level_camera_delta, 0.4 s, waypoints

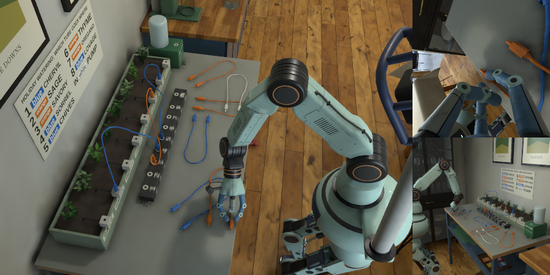R 94 1214 635, 0 75 -66, 2 66 75, 25, tips 0 26 109, 15 9 147, -15 9 147. Base. Camera 2072, 0 77 64, 100 -1 0

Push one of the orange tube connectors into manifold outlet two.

R499505497500500500499t500500499i500500500m500500500
